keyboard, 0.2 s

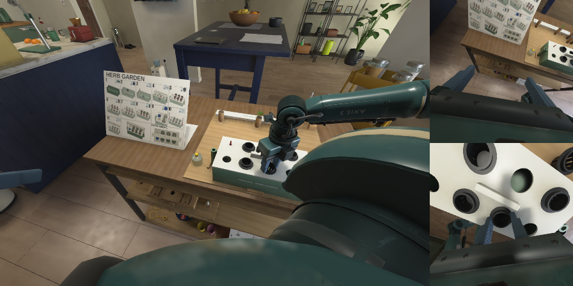R 179 418 328, 0 100 1, 91 0 42, 37. L -352 215 158, 13 71 70, 99 -1 -17, 110. Base. Head -35 44. Camera 532, 0 69 72, 100 0 0

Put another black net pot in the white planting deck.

R> x6
